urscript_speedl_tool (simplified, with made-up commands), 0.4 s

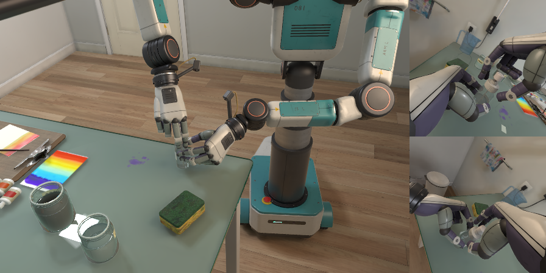R -92 534 712, 0 100 0, 19 0 -98, 40, tips 15 20 122, 24 75 123, 6 75 123, -9 31 78, -19 32 70. L -87 580 708, -94 34 10, 11 0 99, 29, tips 19 -21 123, 24 -65 123, 6 -64 122, -8 -29 64, -17 -31 57. Camera 637, -3 60 80, 100 5 0

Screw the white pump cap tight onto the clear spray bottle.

right: speedl(in_tool([0.000, 0.000, 0.000, 0.00, 0.00, 0.00]), a=5)
right: rq_move(146)
right: set_thumb([0.000, 0.000, 0.000])
right: set_index([0.000, 0.000, 0.000])
right: set_middle([0.000, 0.000, 0.000])
right: set_ring([0.000, 0.000, 0.000])
right: set_little([0.000, 0.000, 0.000])
left: speedl(in_tool([0.000, 0.000, 0.000, 0.00, 0.00, 0.00]), a=5)
left: rq_move(217)
left: set_thumb([0.000, 0.000, 0.000])
left: set_index([0.000, 0.000, 0.000])
left: set_middle([0.000, 0.000, 0.000])
left: set_ring([0.000, 0.000, 0.000])
left: set_little([0.000, 0.000, 0.000])
